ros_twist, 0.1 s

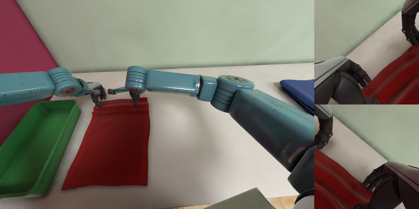R 601 -39 863, 1 8 -100, 98 -21 0, 39, tips 14 20 124, 21 74 126, 4 74 126. L 636 117 863, -2 -8 -100, -98 21 0, 40, tips 15 -20 124, 21 -75 125, 4 -74 125. Base. Head -16 48. Camera 171 -22 1294, 64 -18 -74, -28 -96 0

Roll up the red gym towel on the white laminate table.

right_twist: {linear: {x: 0.016, y: -0.005, z: -0.008}, angular: {x: 0.00, y: 0.00, z: 0.00}}
right_gripper: {position: 0.041}
right_thumb: {thumb_x: 0.004, thumb_y: -0.014, thumb_z: 0.000}
right_index: {index_x: 0.000, index_y: 0.010, index_z: 0.000}
right_middle: {middle_x: 0.000, middle_y: 0.010, middle_z: 0.000}
left_twist: {linear: {x: 0.011, y: 0.000, z: -0.009}, angular: {x: 0.00, y: 0.00, z: 0.00}}
left_gripper: {position: 0.041}
left_thumb: {thumb_x: 0.008, thumb_y: 0.017, thumb_z: 0.000}
left_index: {index_x: 0.000, index_y: -0.010, index_z: 0.000}
left_middle: {middle_x: 0.000, middle_y: -0.010, middle_z: 0.000}
cmd_vel: {linear: {x: 0.000, y: 0.000}, angular: {z: 0.00}}
head: {pan: 0.00, tilt: 0.00}
